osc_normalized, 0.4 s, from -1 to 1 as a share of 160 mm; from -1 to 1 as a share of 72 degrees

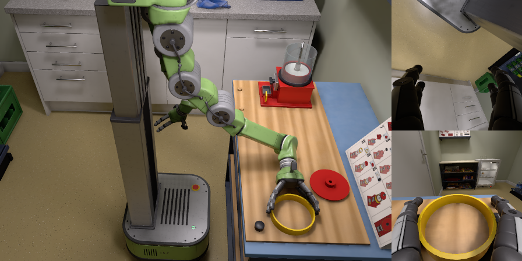R 485 -430 899, 1 -98 -20, -100 -1 0, 126, tips 19 -73 147, 18 74 146, -18 79 144, -18 -80 143. L -2 257 612, -44 24 -87, -80 -55 25, 126, tips 18 74 147, 18 -74 147, -18 -74 147, -18 74 147. Base. Camera 177 -1135 1939, -2 71 -70, 100 4 1

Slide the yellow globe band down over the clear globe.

[0.000, 0.000, 0.000, 0.000, 0.000, 0.000, -0.39, 0.000, 0.106, 0.023, 0.000, -0.240, 0.031, 0.000, -0.245, 0.054, 0.000, 0.188, 0.034, 0.000, 0.000, 0.000, 0.000, 0.000, 0.000, -1.00, 0.000, 0.000, 0.000, 0.000, 0.000, 0.000, 0.000, 0.000, 0.000, 0.000, 0.000, 0.000, 0.000, 0.000, 0.000]
